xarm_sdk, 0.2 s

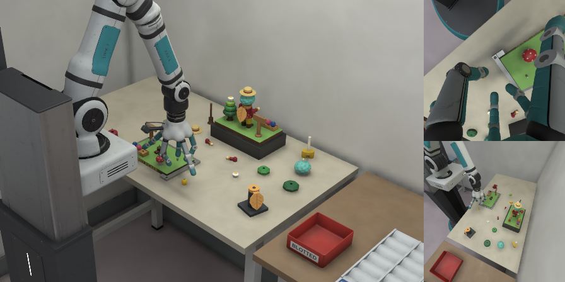R 398 -20 83, -1 1 -100, 100 -1 -1, 46, tips 0 -31 147, 111 -36 131, 18 25 146, -18 25 147, -113 -37 129. Base. Camera -803 -1252 1176, 64 57 -51, 67 -74 2
arm.set_servo_cartesian([398.0, -20.2, 83.4, -179.7, -0.5, 89.5])
arm.set_gripper_position(250)
arm.move_thumb(0.0, -31.1, 146.6)
arm.move_index(111.3, -36.2, 130.6)
arm.move_middle(18.4, 25.4, 146.3)
arm.move_ring(-18.4, 25.2, 146.6)
arm.move_little(-113.2, -36.5, 128.9)
base.move(0.0, 0.0, 0.0)

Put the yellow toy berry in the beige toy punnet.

arm.set_servo_cartesian([396.2, -52.4, 59.7, -179.9, -0.2, 90.0])
arm.set_gripper_position(252)
arm.move_thumb(0.0, -31.2, 146.5)
arm.move_index(113.4, -37.0, 128.1)
arm.move_middle(18.6, 25.5, 146.2)
arm.move_ring(-18.6, 25.6, 146.6)
arm.move_little(-113.2, -36.5, 129.1)
base.move(0.0, 0.1, 0.0)
